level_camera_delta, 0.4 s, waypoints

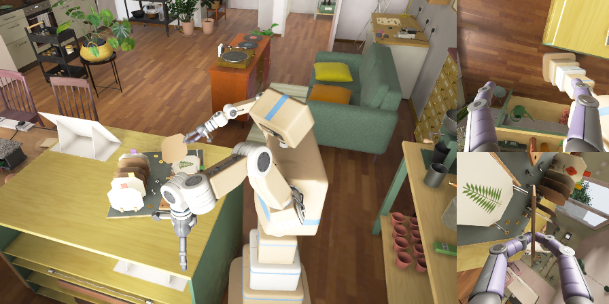R -255 1050 1395, -84 47 -25, -31 -81 -49, 0, tips 0 -6 145, 0 8 146. L -133 799 551, 0 100 0, 4 0 100, 126, tips 0 75 146, 0 -74 147. Base. Camera 1241, -1 63 78, 100 1 0

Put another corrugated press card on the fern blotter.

R548531509452511485501t500525485i500463474 L500500499 B500500500
